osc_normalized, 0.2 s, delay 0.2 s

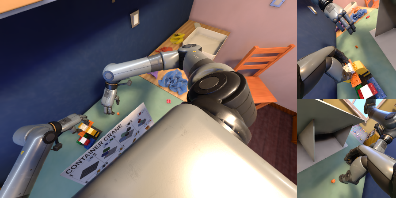R 444 -79 162, 0 1 -100, -42 91 1, 50, tips 16 13 124, 27 79 124, 6 80 125, -13 40 67. L 473 117 139, 1 0 -100, -38 93 -1, 26, tips 16 -25 124, 25 -67 124, 6 -67 125, -14 -43 56. Base. Camera 101 -44 737, 38 -34 -86, -66 -75 0

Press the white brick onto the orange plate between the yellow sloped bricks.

[0.000, 0.000, 0.000, 0.000, 0.000, 0.000, -0.04, 0.000, 0.000, 0.000, 0.000, 0.000, 0.000, 0.000, 0.000, 0.000, 0.000, 0.000, 0.000, -0.002, -0.002, -0.006, -0.002, 0.007, 0.000, 0.78, 0.000, 0.000, 0.000, 0.000, 0.000, 0.000, 0.000, 0.000, 0.000, 0.000, 0.000, 0.000, 0.000, 0.000, 0.000]
